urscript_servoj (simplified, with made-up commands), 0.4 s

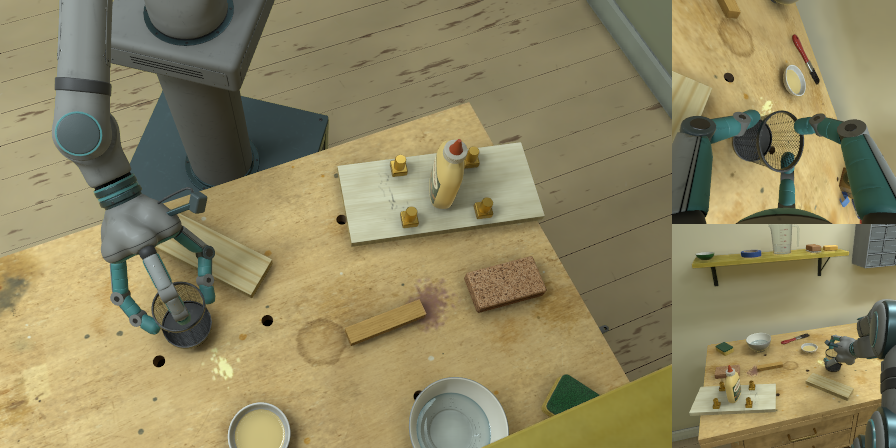R joints 80 -23 62 82 73 29 -32, 230 -585 102, 57 -59 -58, -43 -81 41, 62, tips 0 -47 178, 23 13 173, -38 29 178. Camera 492 -785 1003, -8 40 -91, 97 25 2
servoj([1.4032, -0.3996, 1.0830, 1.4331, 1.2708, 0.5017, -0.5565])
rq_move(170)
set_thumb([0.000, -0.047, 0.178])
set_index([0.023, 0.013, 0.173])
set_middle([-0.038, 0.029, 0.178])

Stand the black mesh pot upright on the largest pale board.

servoj([1.3482, -0.4869, 0.9948, 1.5297, 1.1583, 0.6239, -0.4906])
rq_move(185)
set_thumb([0.000, -0.035, 0.175])
set_index([0.027, 0.015, 0.175])
set_middle([-0.030, 0.009, 0.174])
